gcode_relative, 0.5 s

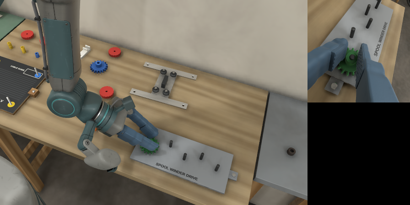R 420 -191 36, 29 -75 -60, -93 -36 0, 20. Camera 84 -362 685, 55 29 -78, 51 -86 4

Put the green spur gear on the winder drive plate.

G91 G1 X-1.2 Y0.3 Z6.6 A0.0 B0.0 C0.0 S33.3
